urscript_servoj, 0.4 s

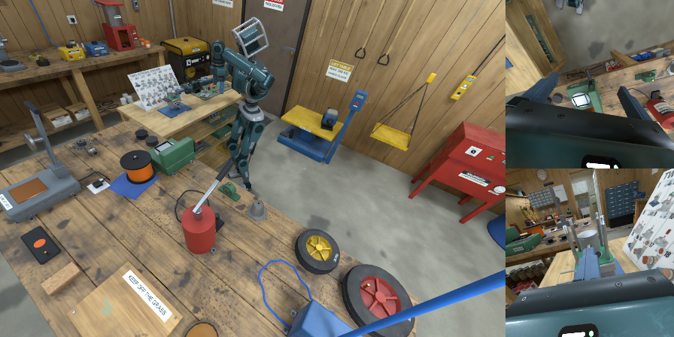R joints -6 54 -10 100 -14 14 -116, 528 -330 1018, 89 45 -2, 45 -89 1, 0. L joints 151 56 -118 87 -59 115 -150, 390 357 1351, 0 0 -100, 0 100 0, 110. Torso joints 487. Base. Camera 767 1512 1887, -37 -62 -69, -90 41 12
servoj([-0.1000, 0.9376, -0.1670, 1.7369, -0.2468, 0.2528, -2.0232]) # right
rq_move(255) # right
servoj([2.6329, 0.9788, -2.0663, 1.5258, -1.0256, 2.0075, -2.6142]) # left
rq_move(0) # left
set_torso([0.487])
set_base([0.000, 0.000, 0.0000])

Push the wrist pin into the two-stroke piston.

servoj([-0.0589, 0.9334, -0.2004, 1.7207, -0.2540, 0.2445, -2.0157]) # right
rq_move(254) # right
set_base([0.000, 0.000, 0.0003])
